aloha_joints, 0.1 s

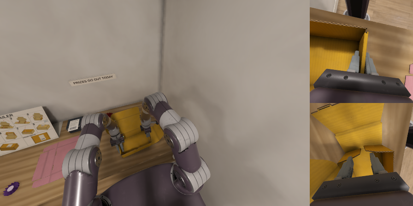R joints -11 36 39 84 -1 20 -79, 444 -116 84, 3 0 -100, -100 -1 -3, 50. L joints -9 68 12 76 6 51 5, 400 114 31, -46 -1 -89, -2 100 -1, 17. Torso joints 787. Base. Camera 14 -27 866, 66 -25 -71, -35 -94 0
[-0.162, 1.193, 0.204, 1.330, 0.113, 0.894, 0.085, 0.18, -0.189, 0.633, 0.677, 1.461, -0.014, 0.343, -1.376, 0.54, 0.787, 0.000, 0.000, 0.000]

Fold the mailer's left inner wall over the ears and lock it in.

[-0.165, 1.260, 0.190, 1.270, 0.098, 0.942, 0.085, 0.17, -0.186, 0.657, 0.670, 1.443, 0.000, 0.367, -1.394, 0.53, 0.786, 0.000, 0.000, 0.000]
